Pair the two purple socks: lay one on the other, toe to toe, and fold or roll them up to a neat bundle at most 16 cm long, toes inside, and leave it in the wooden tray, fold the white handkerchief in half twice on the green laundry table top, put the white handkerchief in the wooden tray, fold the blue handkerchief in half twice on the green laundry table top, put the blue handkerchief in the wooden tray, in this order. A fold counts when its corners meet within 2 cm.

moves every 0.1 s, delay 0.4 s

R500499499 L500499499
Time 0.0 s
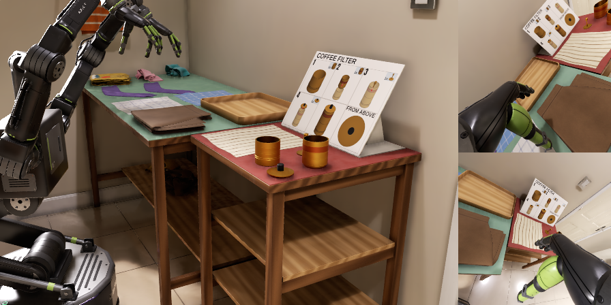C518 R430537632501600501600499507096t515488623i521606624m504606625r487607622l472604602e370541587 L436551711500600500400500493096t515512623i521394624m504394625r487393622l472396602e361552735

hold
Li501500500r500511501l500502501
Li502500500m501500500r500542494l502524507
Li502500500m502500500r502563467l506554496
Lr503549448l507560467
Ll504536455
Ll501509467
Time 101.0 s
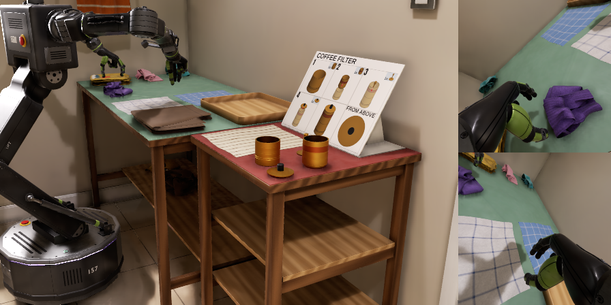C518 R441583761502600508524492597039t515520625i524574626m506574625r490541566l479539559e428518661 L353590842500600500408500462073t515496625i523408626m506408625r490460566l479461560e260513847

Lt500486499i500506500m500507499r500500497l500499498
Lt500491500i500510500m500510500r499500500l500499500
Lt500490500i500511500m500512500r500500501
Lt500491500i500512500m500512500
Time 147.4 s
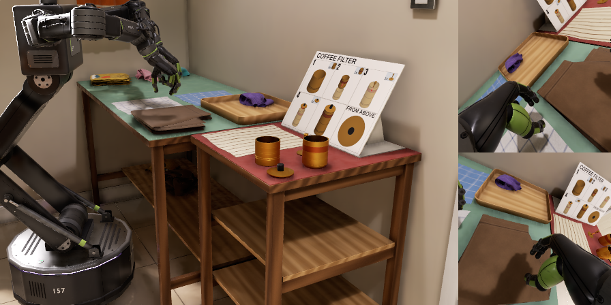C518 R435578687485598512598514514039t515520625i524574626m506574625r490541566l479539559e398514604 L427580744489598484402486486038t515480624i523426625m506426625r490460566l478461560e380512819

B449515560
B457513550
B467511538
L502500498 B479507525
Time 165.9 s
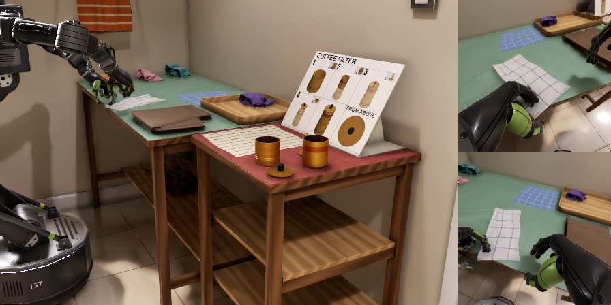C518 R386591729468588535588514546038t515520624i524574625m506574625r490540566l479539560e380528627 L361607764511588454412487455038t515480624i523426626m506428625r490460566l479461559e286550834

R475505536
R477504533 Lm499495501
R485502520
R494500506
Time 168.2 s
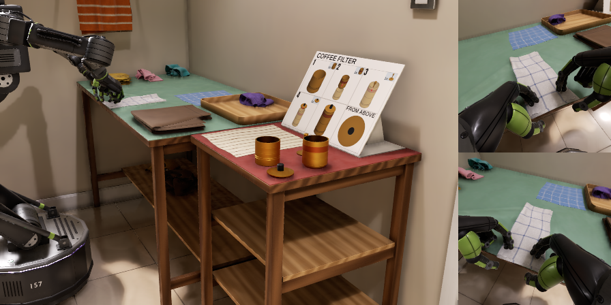C518 R369605760468588535588514546038t515520624i524574625m506574625r490540566l479539560e389543661 L357607777510588454412487455038t515480624i523426626m506427625r490460566l479461559e275544839

hold
R495504497503500494500m500502501 L495505498503500495500
R491505495506501487500 L491506496507500488500
R489506494507501485500m500503502 L489507495508500485500
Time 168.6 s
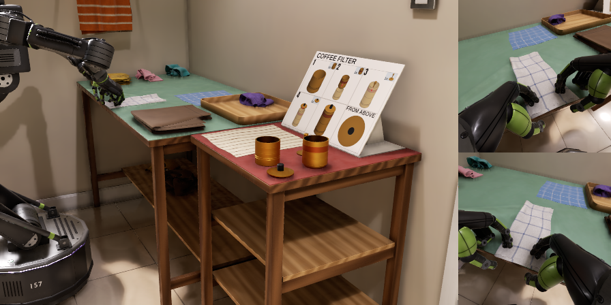C518 R370607760468588535588513546038t515520624i524574625m506572624r490540566l479539560e388544661 L357607777511588454412487455039t515480624i523426626m506427625r490460566l479461559e275544839

R490506495508500486500e492521496 L491507495507500485500
R491507495508500486500m499500501e491521497 L492508496507500486500
R491507496508500485500m499498500e490522497 L492508496508500486500m500501501
R492507496508500485500e489522498 L492508496508499485500m500504500
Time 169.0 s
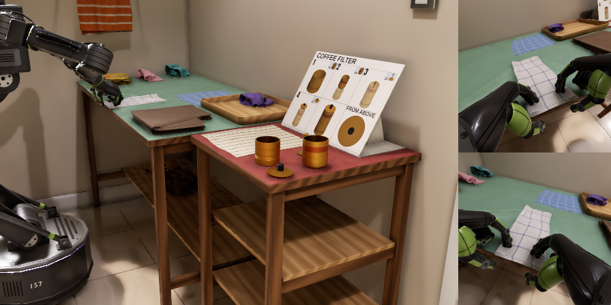C518 R368608759483589542589496545039t515520624i524574625m507575625r490540566l479539560e386550660 L355608777524589462411505455041t515480624i523426626m506422626r490460566l479461559e270550838

R493507496508500486500m499495500e488521498 L493507496507499485500m499506499
R493507496508500485500m499494499e488520499 L494507496507500485500m499508499
R493507496508501485500e488519501 L494506496508500485500m499508499
R494507497508501485500m499493499 L494506496508500485500m500508498
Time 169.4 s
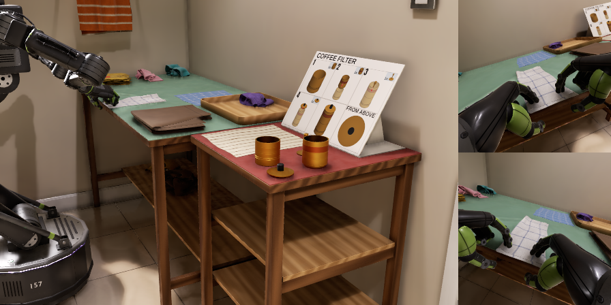C518 R366610758501586551586473544041t515520624i524574625m507578626r490540566l479539560e383557659 L353610776542586471414527456042t515480624i523426626m507419627r490460566l479461559e265556836

R495507497508500485500 L495507496508500485500
R496507497508500485500m500494499 L496507497508500485500m500506498e497514491
R496506497507500487500m500496499 L496506497507501486500i500501500m500504499
R497503498504500492500t501505500i500497500m500495499l500500499 L497503498504501491500t501495499i500503499r500500499
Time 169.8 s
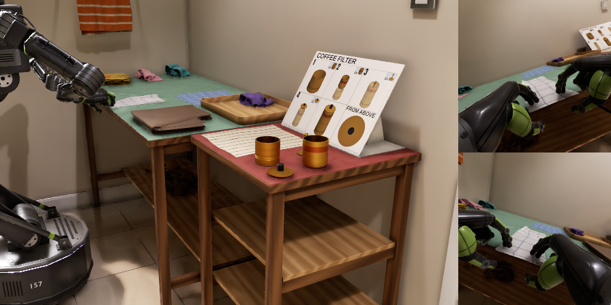C518 R364612757522575562575446538040t515520624i524574625m506576626r490540566l479539560e377567659 L352612775564575482425554461040t515480624i523426626m506424626r490460566l479461559e258565831

Rt501509499i499495499m500494498r500500497l500500497 Lt501492499i500504499m500504499r500500497l500500498
R501499499t500504500i500496500m500499499r500500501l501500500 L500499499i500504499m500505499
Rt500501500i500499500m500496499r500500501 L501498500t500494499i500504500m500506499r500500497l501500497
R502498500t499501501i500498501m500495501l500500502 L502497500t499499501i500503501m500505500r500500502l500500502
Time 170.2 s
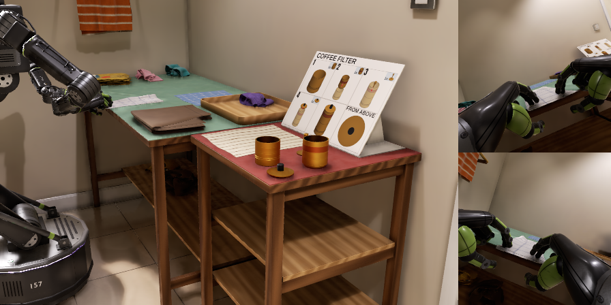C518 R363614756534564569563430533039t515520624i524573625m506575626r490540566l479539560e374572659 L351614774576563488437570468039t515480624i523427626m507426625r490460566l479461559e257569828

R502497500t500502500i500496500m500491500 L502497500t499500501i500502501m500505500
R502497500t500503500i500495500m500495500 L502497500t500499501i500504500m499505500
R502498500t500504500i500494500m500493499 L502498501t500497500i500505500m500505500
R502498500 L502498501t500496500i500505500m500505500
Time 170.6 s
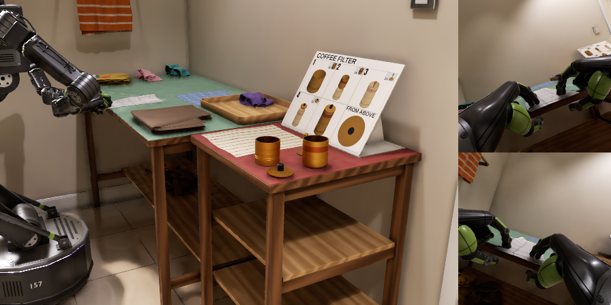C518 R363613756535563569563429533030t515526624i524569625m506573625r490540566l479539559e373573659 L351613774577563488437571468026t516472623i523432625m507429625r490460563l479461557e257570828

R502498500t500503500i500495500m500494499 L501498500t500496500i500505500m499500500
R501498500t500503500m500494500 L501498500t500497500i500504500m500499500
R501497500t500504500m500494500 L501497500t500499500i500501500m500502500
R500497500t500501500i500498500m499498499e502498503 L500496500t500495498i500503499m500506499r500500499l501500499
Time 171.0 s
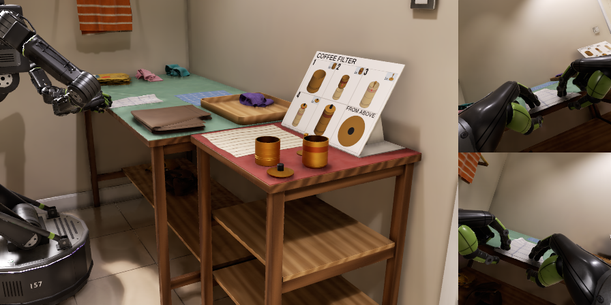C518 R364612757535563569563429533020t515530624i524563626m507567626r490540566l478539560e374572659 L352612775577563488437571468020t515470624i523437625m507434625r490460566l478461560e257570828

R499496500t500506498i499495499m499495498r500500499l501500499e502498503 L499495499t500496500i500505500m500505500r500500501l501500500
R498495499t501513496i499492498m499493497r500500497l501500497e501498501 L499495499m500505500
R499494498t501516495i499491497m500492497 L499494499i500504500m500504500r500500501
R499495499t501511496r500500497l501500497 L499494499t500497500i500506500m500505500
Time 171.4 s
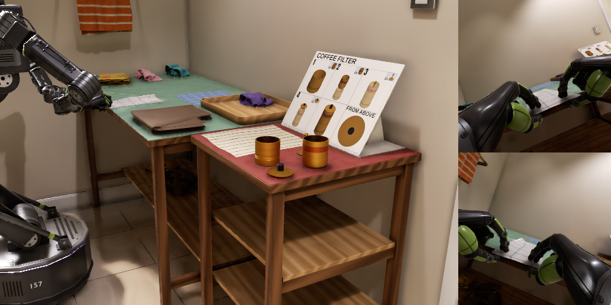C518 R365611757535563569563429533012t515534624i524559626m507562626r490540566l478539560e374571659 L352612775577563488437571468012t515466624i523441625m506437625r490460566l478461559e257569828

R499495499t501509497i499494498m500496499r500500497 L499495499t500496500m500505500
R499495499t501509497r500500497l500500498 L499495499t500496500i500506499m500505500
R500493500i498493498m500496499r500500497l500500498 L500494499500500501500t500495500i500505498m500505500
R505486503498500504500t501510496m500495498l500500498 L506487502498499505500t500494500m500506500
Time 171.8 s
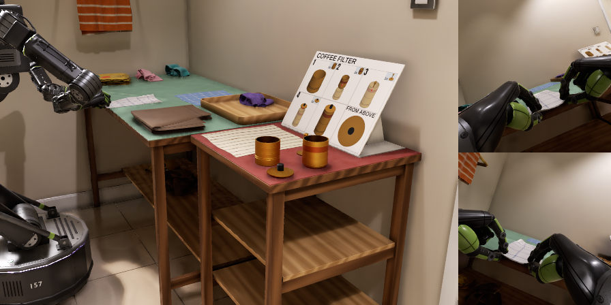C518 R364610757535563569563430533000t516542622i523554624m506556623r490540563l479539557e375570659 L352610775577563488437571468004t515463624i524446626m506442625r490460566l479461560e257568829

R511479506496500508500i498492497r500501497l500501498 L512478505496499508500t500497499m500507499
R514476507495500510500t501511496l500501498e515478500 L514475506495500510500t500493498i498502499m500503498
R515476508494500511500e516474501 L516475507494500511500t501486495i497505498m499506496r500499498l500500499e513479513
R520473511493500513500r500501499l500501499e517469502 L521473510493500513500t502479493i497508497m499508495r500500497l500500497e519474514
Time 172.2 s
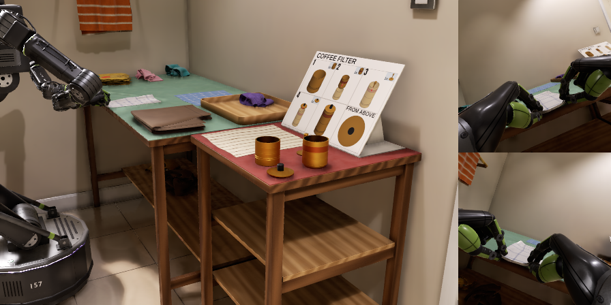C518 R365606757534565568565431533000t515542622i523554625m506555624r490540559l479539554e376569659 L353606775575565488435568467000t515462626i525450625m507447627r490460566l479461560e257567830

R526472513492500515500l500501499e518464502 L526472513492500516500t502478492i497510497m499510495r500500497
R530476515491499516500i499492497r500501499e517461503 L530476515491500517500r500500497l501500497
R532481516491499517500r499501499l500501499e514461505 L532480516491500517500r500500497
R534486516491500517500r499501499 L534486517491500517500t502477492r500500497l500500498
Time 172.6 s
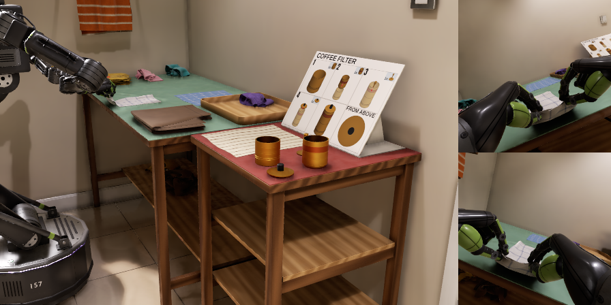C518 R372596761522575562575447539000t515542622i523553625m506554624r490541557l478541552e383558659 L360596779563575482425554461000t514462625i524450625m507448626r490460565l479461558e262558835

R533490516491500516500m499495498r500501499 L533490516492500516500r500500497l500500498
R520495510495500510500 L519494509495500510500l500500498
Rr500501500 L505496503498500504500i497509496m497511494r500499497l500499498
R498499498 L498499499l500499498
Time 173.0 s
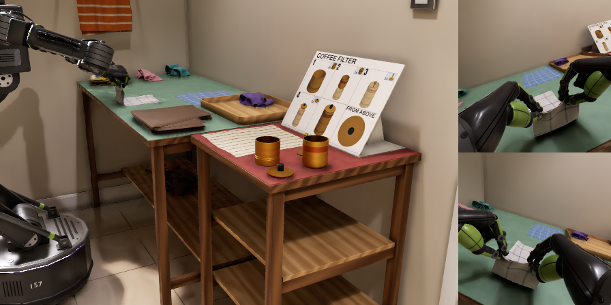C518 R384589768504585553584469544000t515543622i524553625m506554624r490542556l478542551e388545660 L372589785545585472416531456000t514462625i524452625m508448626r490460561l479461555e271548839

hold
Lr499499499l500499499
Li497507497l500499499
R500500499 L501500500r499499499
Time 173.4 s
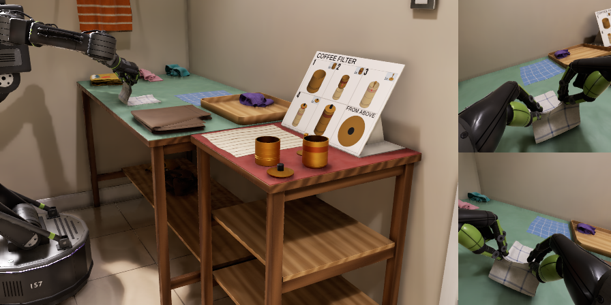C518 R391587771493588548587482545000t515543622i524553625m506554624r490543556l478542551e390537663 L379587788534588467412518455000t513461626i524453625m506448626r491459558l479460553e279540839

R500500498 L501500499r500498499
hold
hold
hold
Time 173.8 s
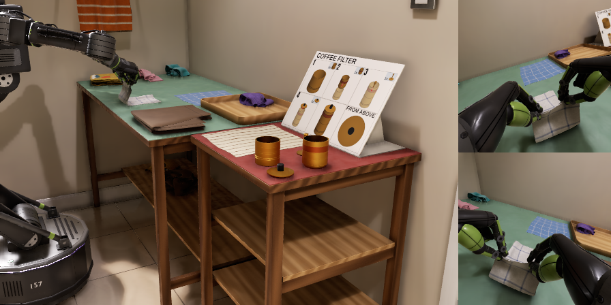C518 R390587771493588548587482545000t515543622i524553625m506554624r490543556l478542551e390537663 L379587788535588467412518455000t513461626i523453625m505448626r490458556l478458551e279541839

R512504509496500507500 L511504509497500507500
R524510518493500513500e503485523 L523509518493500513500
R529511522492500515500 L529511522492500515500
R528512520492500515500 L528512520493500514500
R525513516494500513500 L525512516494500512500e531491489
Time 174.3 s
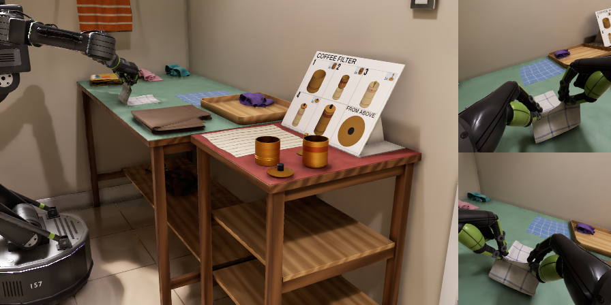C518 R391588771492588547588484545000t515543622i524553625m506553624r490543556l478542551e390537665 L379588788533588466412516455000t513461626i523453625m505448626r490457556l478458551e281540839

R522514513495500510500 L522514513494499511500
R520515510495500508500 L520515510495499509500
R519515509496500508500 L518516508496500508500
R515514507497500506500 L514514507497500506500
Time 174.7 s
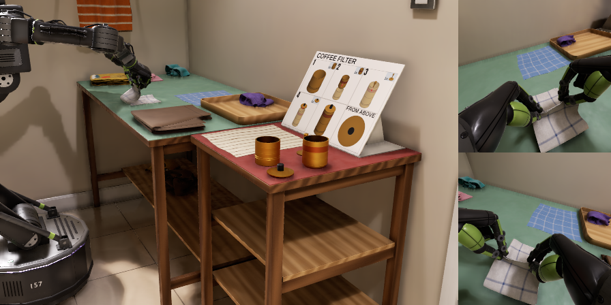C518 R403594780472589536588509546000t515543622i524553625m506553624r490543556l478542551e390532677 L391594797514589456411492455000t513462626i523453625m505448626r490457556l478458551e294535836

R511512505498500504500 L511512505498500504500
R509511505499501503500 L508511504499500503500
R508511504499501502500 L508510504499500503500
R504506502499500501500t501505498i498496498m500499499r500499502l500499501 L505506502t504484494i499502499m501505496r500501502l500501501
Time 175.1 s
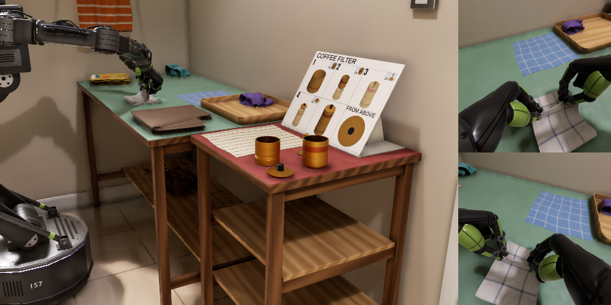C518 R410600784461587531586523545000t515543622i524553625m506553624r490543556l478542551e388535685 L399600801503587450413477456000t512461626i523453625m505448626r490457556l478458551e302537831

Rt500495501i499504500m501505501r500499504l501498505 Lt503498497i501492501m501496498r500501504l501501503
Rt500489502i500509500m501509502r500497507l501497506 Lt502507498i501485501m501489499r500503507l501502507
Rt500487502i500509500m500509501r500498507l501498506 Lt502509499i501484500m500489500r500502507l500501504
Rt500492502m500505501r500499505 Lt501509501i500490499r500501505
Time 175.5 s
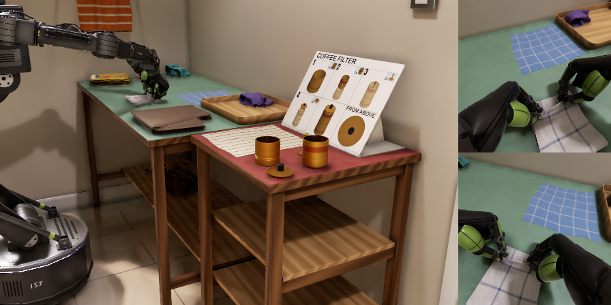C518 R415605786456585529585529544000t515543622i524553625m506554624r490543556l478542551e385540693 L403605804498585448415471457000t512462626i523453624m505448626r490457556l478458551e308540826

Rt500497500r500500502 Lt501503501i500495500l500500502
R500499499r500500502l500500501 Li500499500r500500502l501501503
R500498499t500496500i500504501m500504500r500500501l500500501 L499497499t500504500i500496500m500496500r500500501
R502491500i500504500 L502490501
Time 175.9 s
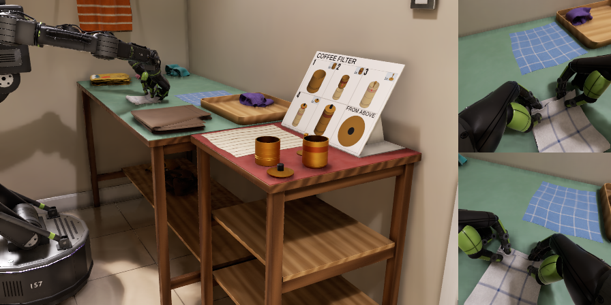C518 R415606787456585528585529544016t515532624i524562625m506563625r490540564l479539558e385540693 L404606804498585448415471457015t515468624i524439625m506438625r490460564l478461557e309541825

R504482501i500503500 L504483503
R504479501500498499500 L503479504501500500500t500501500
R501480499499495498500t500495500i500505500m500505500e501488503 L497480505502500499500t500505500i500494500m500495500
R495483495499491496500t500493500i500506500m500506500 L488482508503500498500t500506500i500493500m500494500
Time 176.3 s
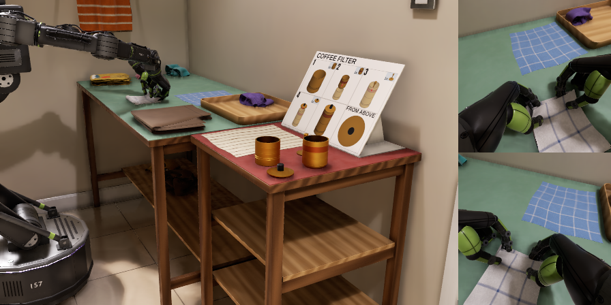C518 R416606787456585528585529544020t515530624i524565625m506564626r490540566l479539559e385540694 L404606804498585448415471456020t515470625i524436625m506435625r490460566l479461559e309540825

R491486492498488494500 L479485511505500498500i500495500
R488488489498485493500 L474486512506501498500e475486518
R486488488498484492500 L472488512506501497500
R486489488497484492500 L472488512506501497500
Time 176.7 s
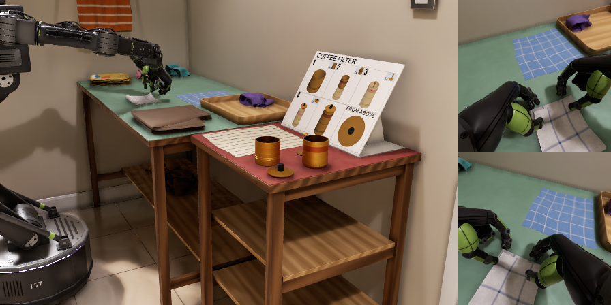C518 R417598787456586526584528547028t515526625i524569625m506569625r490540566l479539559e385536694 L405599806498586449415472456028t515475624i524432625m506431625r490460566l479461559e308537826

R486490489497484493500 L472489512505501498500
R489492490498484493500 L474491511505501499500
R492494492498484493500 L475492509504501499500
R495496495499483494500 L476493506503501500500
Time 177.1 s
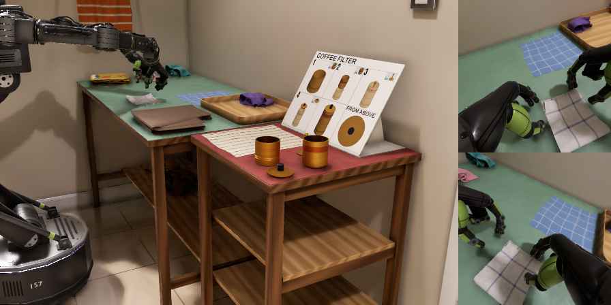C518 R413593783461591515575522562038t515520625i524573625m506573626r490540566l479539559e388532689 L395593812501590456413479455038t515479624i524427625m506427625r490460566l479461559e297531834

R497498498499483494500e499499504 L477494505503501500500
R499500499499484494500 L478496504503501501500
R500499500500484494500 L479497504
R500500500500483494500 L479497503502500502500
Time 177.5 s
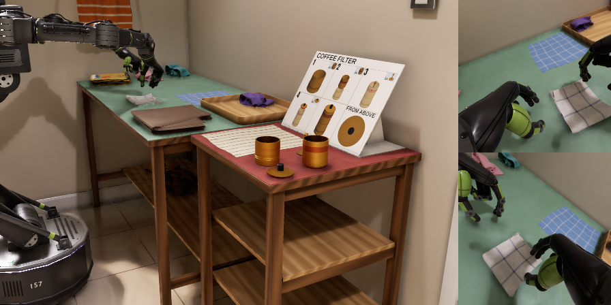C518 R408590779471596501558516580038t515520625i524573625m506573626r490540566l479539559e389530685 L382589818504593464412486454038t515480624i524427625m506427625r490460566l479461559e283528840

R501501500499483494500 L479496503503500502500
R501501500499484493500 L479496503503501501500
R501500500500483493500 L478497504502501501500
R500500500500483494500 L478497504502500501500
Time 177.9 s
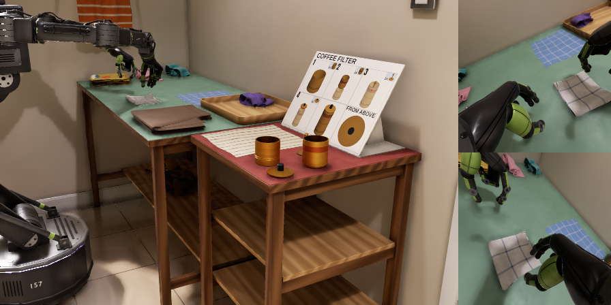C518 R408590779479598495540513591038t515520625i524573625m506573626r490540566l479539559e389530686 L374588820503594467412486455038t515480624i524427625m506427625r490460566l479461559e276527842

R501501500500483494500 L479496503502500502500
R501500499500484494500 L480496503502501502500e484494501
R500500499499484493500 L479496503502501501500
R501500499499483493500 L478497503502500501500
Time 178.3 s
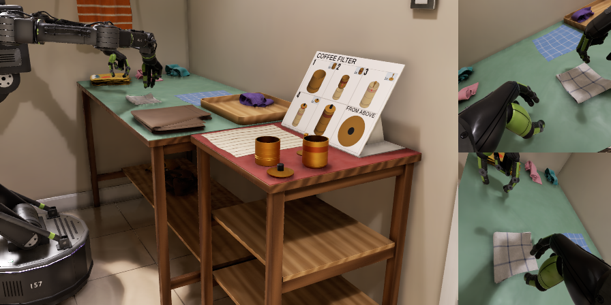C518 R410591779492599489514512598038t515520625i524573625m506573626r490540566l479539559e388532690 L363587823501596471412486454038t515480624i524427625m506427625r490460566l479461559e266526843

R500501499500484494500 L480497503502500502500
R500500500500491497500e498497506 L488497502
R500499499500497499500
hold
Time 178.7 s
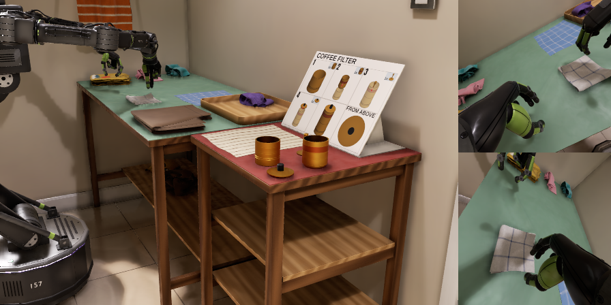C518 R410592779503599488493513599038t515520625i524573625m506573626r490540566l479539559e387533691 L355586824499596473412486455038t515480624i524427625m506427625r490460566l479461559e260524844

L500500498501500500500
hold
hold
hold
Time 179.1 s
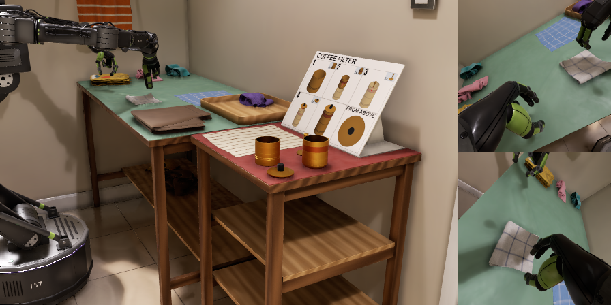C518 R411592780511599488479514597038t515520625i524573625m506573626r490540566l479539559e386532693 L350585826497597475412486454038t515480624i524427625m506427625r490460566l479461559e255524843

hold
L499498499
R499498498 L499497498
hold
hold
